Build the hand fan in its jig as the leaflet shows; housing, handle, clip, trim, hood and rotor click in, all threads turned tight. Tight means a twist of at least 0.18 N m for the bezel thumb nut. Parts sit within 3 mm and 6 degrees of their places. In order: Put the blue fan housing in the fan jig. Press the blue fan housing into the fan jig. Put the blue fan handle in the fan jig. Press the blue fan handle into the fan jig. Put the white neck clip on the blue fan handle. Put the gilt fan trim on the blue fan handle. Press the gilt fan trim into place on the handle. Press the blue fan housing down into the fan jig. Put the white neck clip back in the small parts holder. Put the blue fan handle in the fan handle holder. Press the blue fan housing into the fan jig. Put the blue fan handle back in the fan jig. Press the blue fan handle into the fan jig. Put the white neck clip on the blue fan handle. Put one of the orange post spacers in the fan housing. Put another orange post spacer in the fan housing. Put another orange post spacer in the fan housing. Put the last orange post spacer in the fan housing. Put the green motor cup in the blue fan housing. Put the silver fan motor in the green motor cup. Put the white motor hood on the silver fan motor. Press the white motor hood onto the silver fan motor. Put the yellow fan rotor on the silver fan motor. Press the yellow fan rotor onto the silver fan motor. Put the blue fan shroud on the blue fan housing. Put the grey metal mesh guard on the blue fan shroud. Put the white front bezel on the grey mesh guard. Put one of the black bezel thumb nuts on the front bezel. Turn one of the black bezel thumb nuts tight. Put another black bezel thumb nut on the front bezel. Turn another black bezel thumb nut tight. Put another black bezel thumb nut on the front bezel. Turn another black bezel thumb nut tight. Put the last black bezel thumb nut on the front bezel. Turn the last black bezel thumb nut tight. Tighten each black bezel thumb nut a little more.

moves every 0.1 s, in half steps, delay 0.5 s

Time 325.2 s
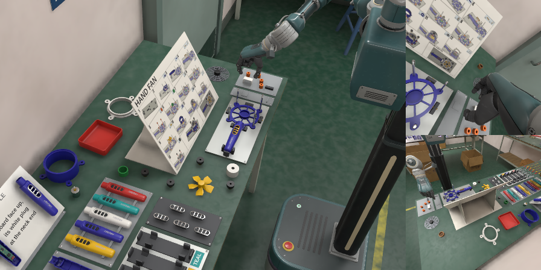C546 R559777602500600499408500538028t515516624i515574625m506543574r490540565l479539559e637705648

R501512498
hold
hold
hold
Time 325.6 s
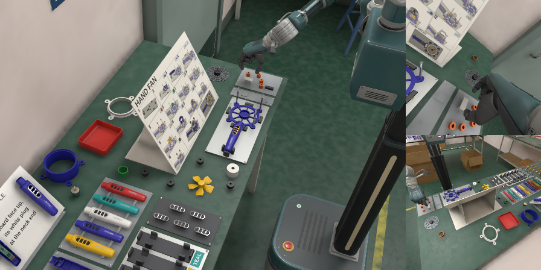C546 R563785617500600499408500538029t515517624i515577625m506543574r490540566l479539560e649702649

hold
R501518498501502498500
R501538498
R501544498
R502534496
R502524496
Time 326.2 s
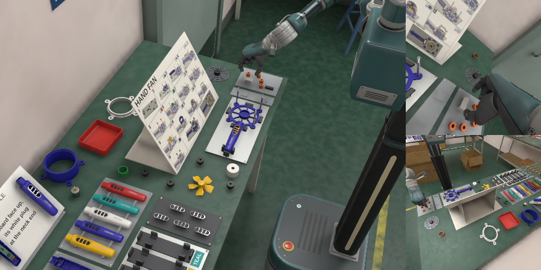C546 R563787617500600499408500538029t515517624i515577625m506543574r490540566l479539560e649703649

R501516498
hold
R501500498
hold
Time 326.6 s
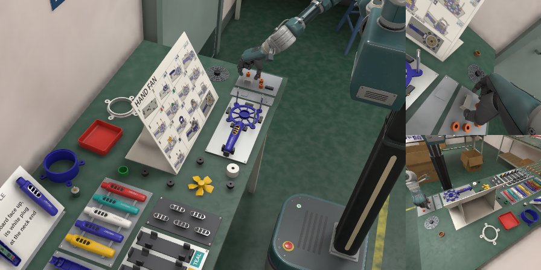C546 R563793617501600500408501539029t515517624i515577625m506543574r490540566l479539560e647706648

hold
hold
Rt500505500i500495500
hold
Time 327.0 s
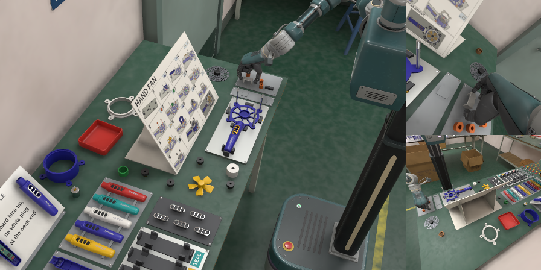C546 R563797617501600500408501539029t515517624i515577625m506543574r490540566l479539560e646708648

Rt500505500i500495500
Rt500504500i500495500
Rt500504500i500495500
Rt500499500i500499500
Rt500506499i501494499m500500499r500500499l500500499
Rt501513497i502488497m500500497r500500497l501500497
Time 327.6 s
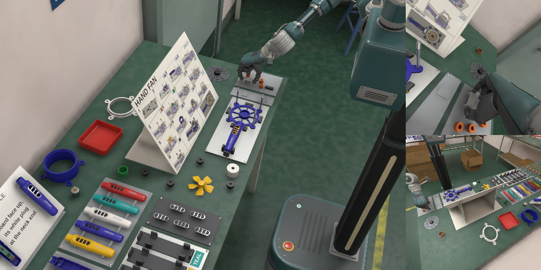C546 R563797617501600500408501539023t515521624i515573625m506543574r490540566l479539560e646708648

Rt501518495i502483495
Rm500500497r500500497l501501497
R501490498t502517496i502483496m500500497r500500497l501500497
R501474498m500500497r500500497l500500498
R502450496m500500497r500500497l500500498
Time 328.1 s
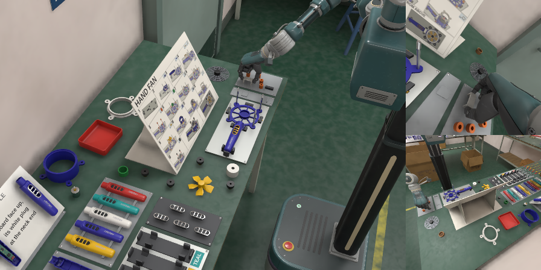C546 R563797617501600500408501539020t515522625i515570626m506543574r490540566l478539559e646708648

R502426496t501517496m500500497r500500497l500500498e518464508
R498414480e510466506
R492416453m500500497r500501498l500501498e490474504
R486434425
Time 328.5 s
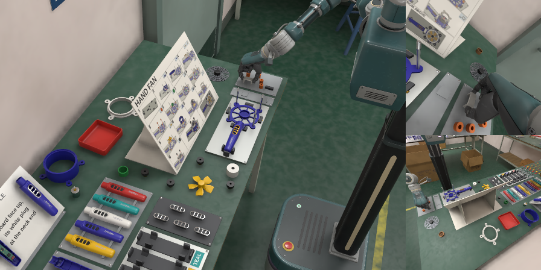C546 R563796617501600500408501539018t515524624i515569625m506544570r490540562l479540556e646708648

R483456406500498500500
R481472396t502517496m500501498r499501499l500501499
R480480394
R480482392e403520472
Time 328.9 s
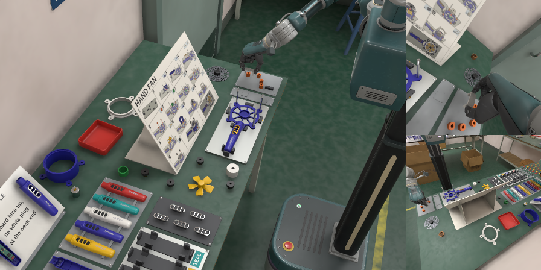C546 R563783616501600500408501539018t515524624i516569626m506544566r491540559l479540553e649702649

R480482392500498500500r500501499e397516461
R480482392e396516452
R480484394501498498500e400520445
R481490395e403522436
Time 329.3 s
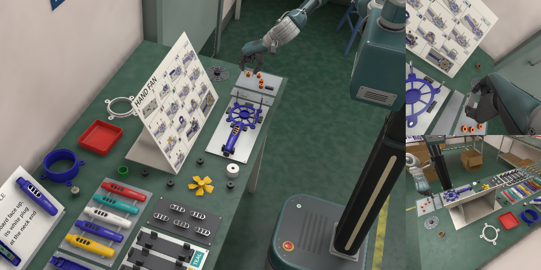C546 R559773599500600500408501539018t515524624i516569626m506544564r490541557l478541552e637703648

R481504396500498500500e412526430
R484530409e432534435
R490562435
R496576464
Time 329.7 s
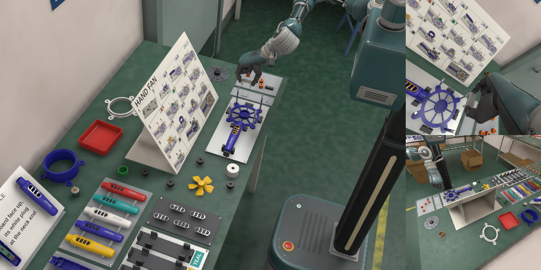C546 R554769577501600500407501538018t515524624i516569626m506545563r490542556l478541551e615707640

R500570485
R502550496
R501532498
R501518498
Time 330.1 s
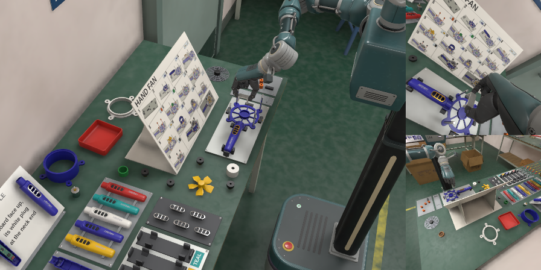C546 R550770556501600500407501537018t515524624i516569626m506545563r490542556l478541551e596713626

hold
hold
hold
hold
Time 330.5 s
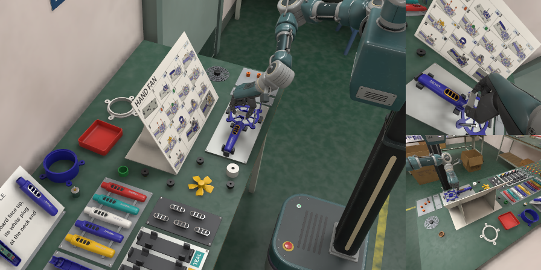C546 R549784552501600500407501537018t515524624i516569626m506545563r490542556l478541551e595721621

hold
R501506498502500501500e494494498
R501514498504502502500e494500493
R499518497
R502518496
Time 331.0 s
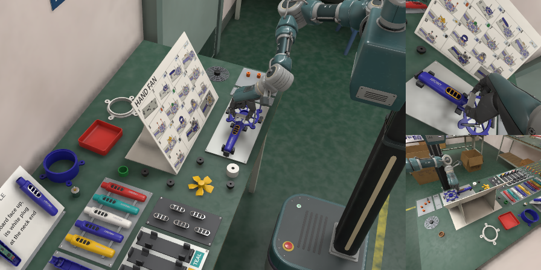C546 R549787552501600500407501537018t515524624i516569626m506545563r490542556l478541551e596723621

R501518498
R501520498
R501518498
R501512498
R501506498
